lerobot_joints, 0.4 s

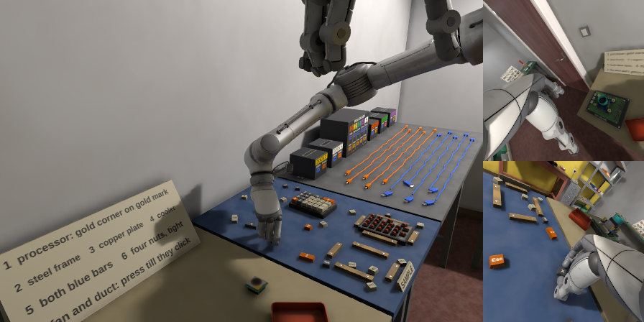R joints 32 61 -50 75 111 -55 -80, 567 -436 5, 0 0 -100, 24 97 0, 11, tips 17 32 122, 18 70 124, 7 48 80, -11 43 72. L joints 98 46 -63 85 -108 88 -121, 673 47 521, 0 0 -100, -100 0 0, 104, tips 9 10 133, 25 -112 135, 6 -113 135, -11 -113 131. Torso joints 862. Base. Camera 874 288 542, -28 -89 -36, -95 32 -4
{"right_j1.pos": 32.0, "right_j2.pos": 61.3, "right_j3.pos": -50.4, "right_j4.pos": 74.7, "right_j5.pos": 111.4, "right_j6.pos": -55.4, "right_j7.pos": -79.7, "right_grip.pos": 10, "right_thumb_x.pos": 16.6, "right_thumb_y.pos": 31.6, "right_thumb_z.pos": 121.8, "right_index_x.pos": 18.1, "right_index_y.pos": 69.9, "right_index_z.pos": 123.8, "right_middle_x.pos": 6.7, "right_middle_y.pos": 47.5, "right_middle_z.pos": 80.1, "right_ring_x.pos": -10.8, "right_ring_y.pos": 43.4, "right_ring_z.pos": 71.7, "left_j1.pos": 98.0, "left_j2.pos": 46.0, "left_j3.pos": -62.6, "left_j4.pos": 85.4, "left_j5.pos": -108.4, "left_j6.pos": 88.1, "left_j7.pos": -120.8, "left_grip.pos": 100, "left_thumb_x.pos": 8.8, "left_thumb_y.pos": 9.9, "left_thumb_z.pos": 133.1, "left_index_x.pos": 24.9, "left_index_y.pos": -112.5, "left_index_z.pos": 134.8, "left_middle_x.pos": 6.5, "left_middle_y.pos": -112.6, "left_middle_z.pos": 135.3, "left_ring_x.pos": -11.4, "left_ring_y.pos": -113.1, "left_ring_z.pos": 131.3, "t1.pos": 861.7, "forward.pos": 0.0, "left.pos": 0.0, "turn_left.pos": 0.0}

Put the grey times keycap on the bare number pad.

{"right_j1.pos": 31.9, "right_j2.pos": 61.3, "right_j3.pos": -50.4, "right_j4.pos": 74.9, "right_j5.pos": 111.3, "right_j6.pos": -55.2, "right_j7.pos": -79.6, "right_grip.pos": 5, "right_thumb_x.pos": 17.1, "right_thumb_y.pos": 35.7, "right_thumb_z.pos": 122.4, "right_index_x.pos": 18.1, "right_index_y.pos": 64.8, "right_index_z.pos": 123.7, "right_middle_x.pos": 6.6, "right_middle_y.pos": 47.6, "right_middle_z.pos": 80.3, "right_ring_x.pos": -10.8, "right_ring_y.pos": 43.8, "right_ring_z.pos": 71.5, "left_j1.pos": 98.0, "left_j2.pos": 46.0, "left_j3.pos": -62.6, "left_j4.pos": 85.4, "left_j5.pos": -108.4, "left_j6.pos": 88.1, "left_j7.pos": -120.8, "left_grip.pos": 100, "left_thumb_x.pos": 8.8, "left_thumb_y.pos": 9.9, "left_thumb_z.pos": 133.1, "left_index_x.pos": 24.9, "left_index_y.pos": -112.5, "left_index_z.pos": 134.8, "left_middle_x.pos": 6.5, "left_middle_y.pos": -112.6, "left_middle_z.pos": 135.3, "left_ring_x.pos": -11.4, "left_ring_y.pos": -113.1, "left_ring_z.pos": 131.3, "t1.pos": 861.7, "forward.pos": 0.0, "left.pos": -0.1, "turn_left.pos": 0.0}
